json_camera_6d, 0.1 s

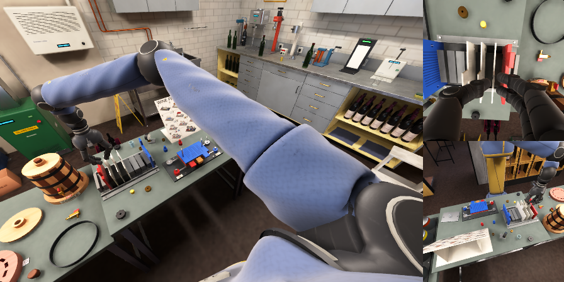R -565 89 798, 1 74 67, -78 42 -46, 11, tips 0 -17 176, 15 16 178, -15 17 179. Base. Camera 777, 0 -74 -67
{"arm": {"position": [-0.565, 0.089, 0.798], "rotation": [0.620, 0.524, -0.584, -0.785, 0.419, -0.457], "gripper": 0.011, "thumb": [0.000, -0.017, 0.176], "index": [0.015, 0.016, 0.178], "middle": [-0.015, 0.017, 0.179]}, "base": [0.000, 0.000, 0.000]}

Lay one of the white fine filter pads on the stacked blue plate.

{"arm": {"position": [-0.566, 0.097, 0.806], "rotation": [0.620, 0.525, -0.583, -0.785, 0.419, -0.457], "gripper": 0.011, "thumb": [0.000, -0.017, 0.176], "index": [0.015, 0.016, 0.178], "middle": [-0.015, 0.017, 0.179]}, "base": [0.000, 0.000, 0.000]}
